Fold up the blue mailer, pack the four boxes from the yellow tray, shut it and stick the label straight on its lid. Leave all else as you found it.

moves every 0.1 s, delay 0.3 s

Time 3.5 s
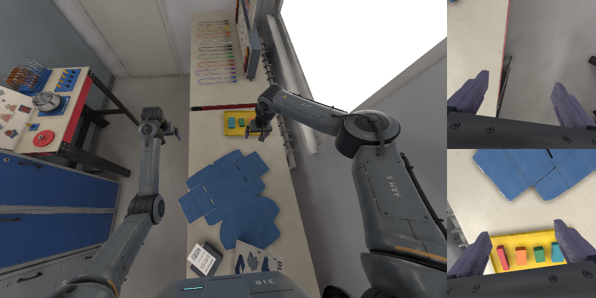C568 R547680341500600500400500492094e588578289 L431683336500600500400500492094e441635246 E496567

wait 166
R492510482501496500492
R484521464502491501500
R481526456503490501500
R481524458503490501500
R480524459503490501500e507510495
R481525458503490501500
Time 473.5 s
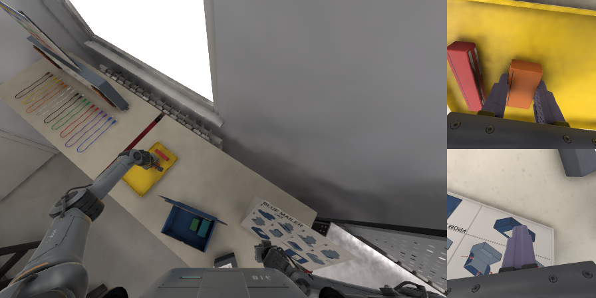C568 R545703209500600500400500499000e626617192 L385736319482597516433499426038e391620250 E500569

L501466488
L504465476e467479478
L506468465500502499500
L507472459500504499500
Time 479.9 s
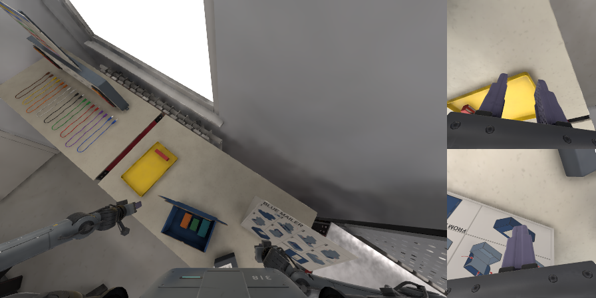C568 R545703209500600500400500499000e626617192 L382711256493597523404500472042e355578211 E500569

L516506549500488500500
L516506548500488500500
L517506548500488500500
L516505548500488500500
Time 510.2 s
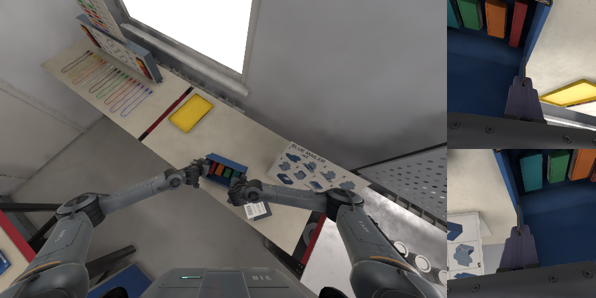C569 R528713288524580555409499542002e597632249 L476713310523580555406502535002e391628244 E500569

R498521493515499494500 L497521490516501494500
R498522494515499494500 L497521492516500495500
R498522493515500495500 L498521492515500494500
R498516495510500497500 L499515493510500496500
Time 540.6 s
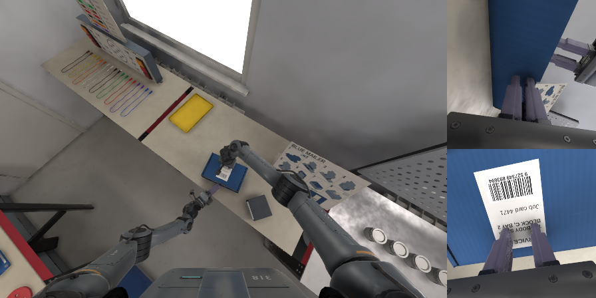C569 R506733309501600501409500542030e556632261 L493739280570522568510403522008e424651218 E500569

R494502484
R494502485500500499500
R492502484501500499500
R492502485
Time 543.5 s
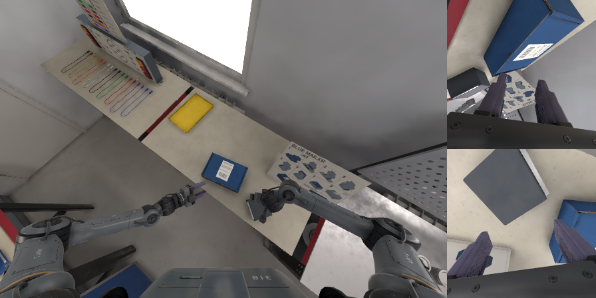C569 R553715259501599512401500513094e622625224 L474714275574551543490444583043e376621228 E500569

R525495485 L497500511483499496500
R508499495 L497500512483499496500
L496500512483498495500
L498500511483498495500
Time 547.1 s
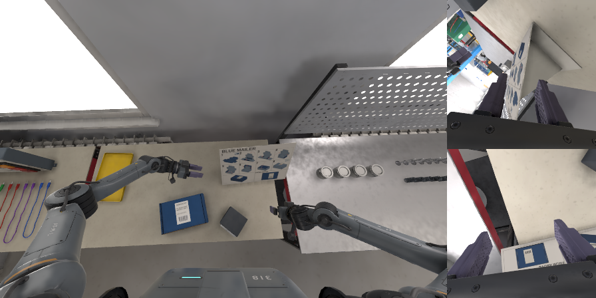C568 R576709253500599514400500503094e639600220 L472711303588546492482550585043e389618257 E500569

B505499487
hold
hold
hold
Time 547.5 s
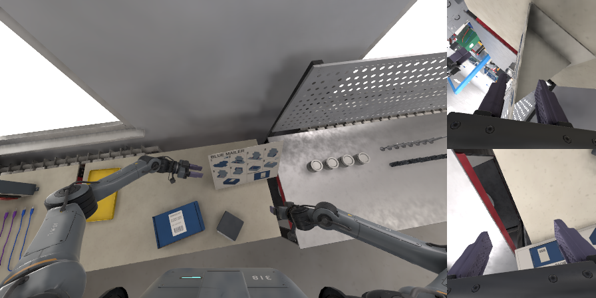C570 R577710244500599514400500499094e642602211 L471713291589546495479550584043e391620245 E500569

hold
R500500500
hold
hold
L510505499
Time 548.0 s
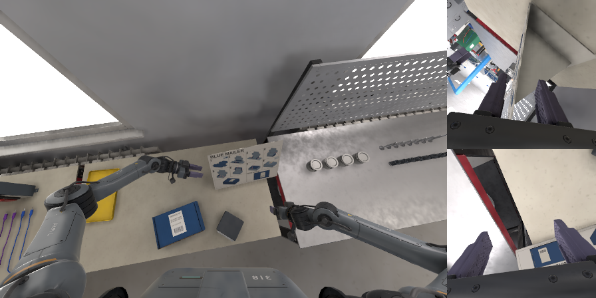C570 R577710244500599514400500499094e642602212 L471713291589546495479550584043e391619245 E500569

L520510497
L526512496500501500500
L523511497
L521510498
L519510497500500500500
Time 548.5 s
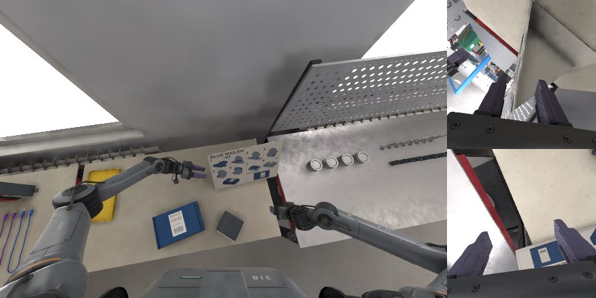C570 R577710244500599514400500499094e642602212 L477715290589546495479550584043e394622245 E500569

L515508498
L512506499
L511505500
L510505499
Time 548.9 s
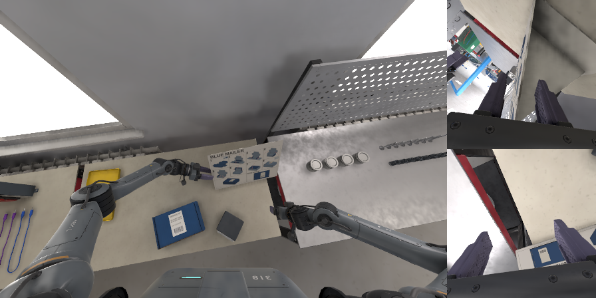C570 R577710244500599514400500499094e642602212 L486720289589546494480550584043e401626247 E500569

L506503499
hold
hold
L499500500500500500460
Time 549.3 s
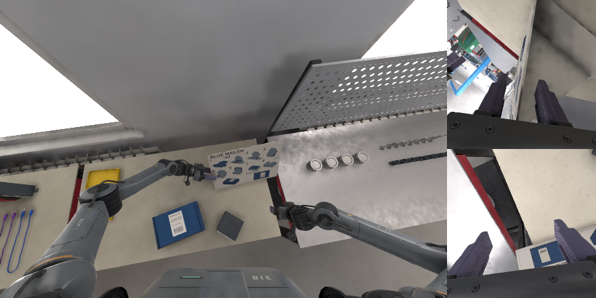C570 R577710244500599514400500499094e642602212 L490722289589546494480550584043e405628247 E500569

L500500500500500500460
L500500500500500500460
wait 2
L500500500500500500469
hold
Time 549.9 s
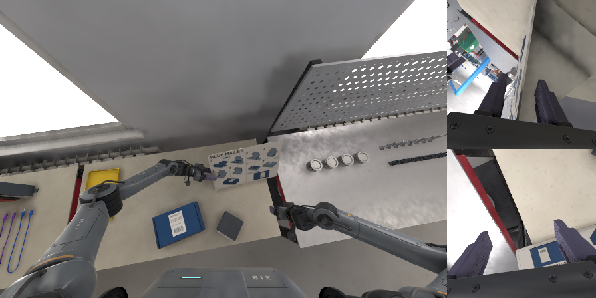C570 R577710244500599514400500499094e642602212 L490722289589546494480550584038e405628247 E500569

hold
hold
L496501500500501500500
L492501499
L488501498500502500500
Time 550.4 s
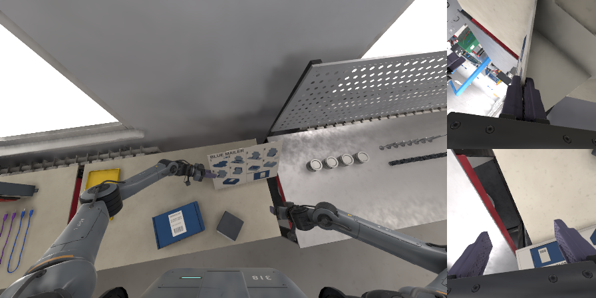C570 R577710244500599514400500499094e642602212 L490722289589546494480550584007e405628247 E500569

L484501498500502500500
L482501498500502500500
L481501498500503500500
L481501497500503500500
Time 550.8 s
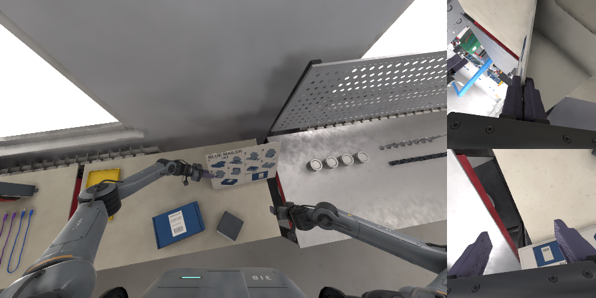C570 R577710244500599514400500499094e642602212 L487722288589546492482550585007e404628248 E500569

L481501498499503501500
L482501498
L485501498500502500500
L490501498500502500500
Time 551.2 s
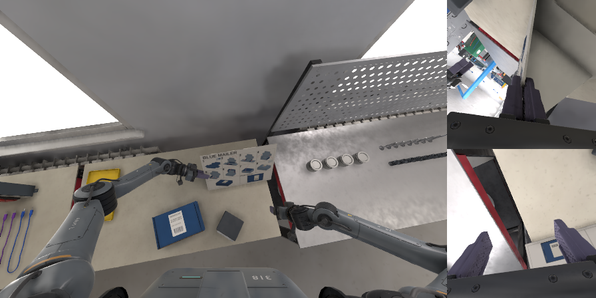C570 R577710244500599514400500499094e642602211 L479722287588546489485550585007e402626248 E500569

L493501499
hold
hold
hold
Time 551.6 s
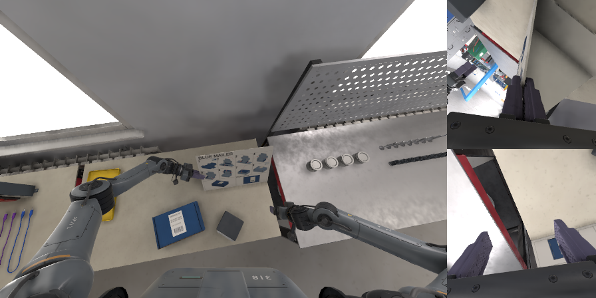C570 R577710244500599514400500499094e642602212 L473722286588546486487550586007e401624249 E500569

L500500500
hold
hold
hold
L500500500500500500529
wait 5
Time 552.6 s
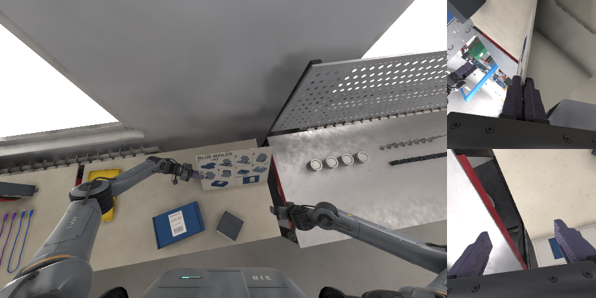C570 R577710244500599514400500499094e642602212 L472722286588546486487550586007e401624249 E500569

L499499500
L488494502
L475488504500501500540
L466482503500501500540
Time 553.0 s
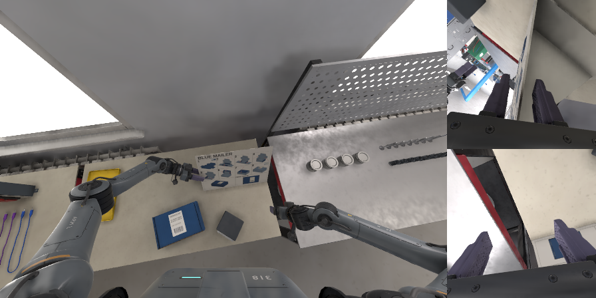C570 R577710244500599514400500499094e642602212 L472722286588546486487550586036e401624249 E500569

L467479500500500500540
L467474493500500500540
L467468485500500500540
L466465480500500500537
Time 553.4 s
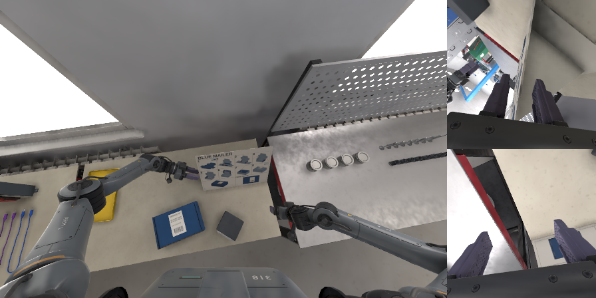C570 R577710244500599514400500499094e642602212 L463717287588546486488550586036e395620249 E500569

L468465479
L480476487
L492491495
hold
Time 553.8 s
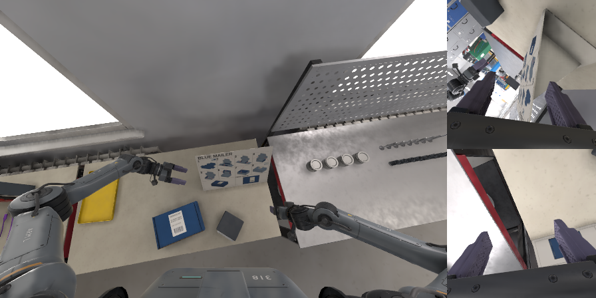C570 R577710244500599514400500499094e642602211 L449704281587547486487550586076e379609240 E500569

hold
hold
hold
hold
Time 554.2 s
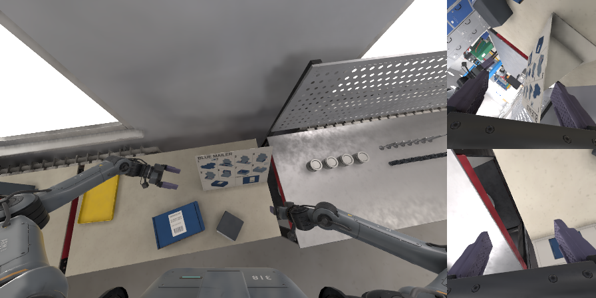C570 R577710244500599514400500499094e642602211 L443698278587546486487550586094e373603236 E500569

hold
hold
hold
hold
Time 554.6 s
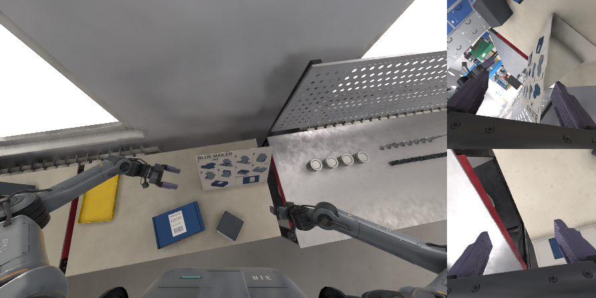C570 R577710244500599514400500499094e642602212 L443698278588546486488550586094e373604236 E500569

hold
hold
hold
hold
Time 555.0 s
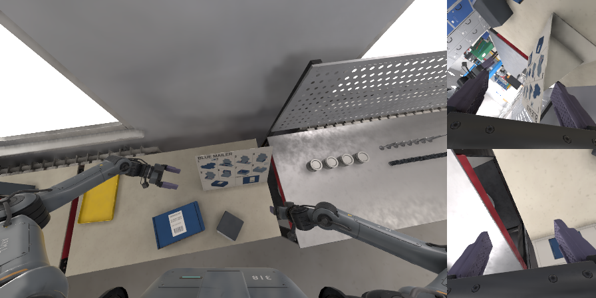C570 R577710244500599514400500499094e642602212 L443698278588546486488550586094e373604236 E500569

done
